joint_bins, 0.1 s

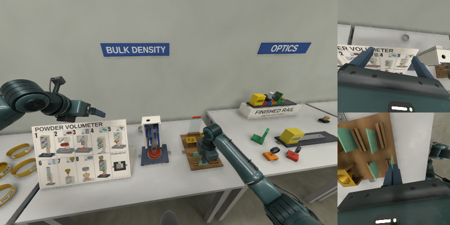R joints 34 21 -33 90 34 -107 -69, 484 -185 67, 2 0 -100, -98 -19 -2, 1. L joints 52 70 -34 121 60 -80 -141, 507 336 344, 70 0 -72, -2 -100 -1, 106. Torso joints 377. Base. Camera 119 0 606, 84 0 -54, 0 -100 0

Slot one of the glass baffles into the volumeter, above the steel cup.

125 128 123 140 119 134 133 0 128 128 128 128 128 128 128 246 128 128 128 128
